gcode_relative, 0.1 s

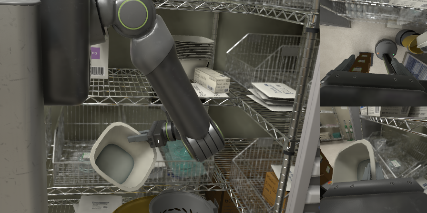R 409 -279 902, 33 89 -31, 94 -31 10, 11. L 310 320 1286, 0 0 -100, 0 -100 0, 110. Camera -743 -169 1408, 93 -16 -32, -15 -99 6

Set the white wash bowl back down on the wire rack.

T1 G91 G1 X5.8 Y0.9 Z-8.1 A-1.7 B3.8 C-0.8 S0.4
